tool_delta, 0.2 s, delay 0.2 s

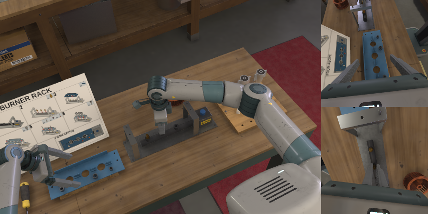R -63 1098 747, 0 100 0, -8 0 100, 13. L -405 1081 563, 52 83 23, 40 0 -92, 120. Base. Camera 1162, -5 78 62, 100 6 0

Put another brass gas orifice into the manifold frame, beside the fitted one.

R499500501500500625487 L500500500 B500500500
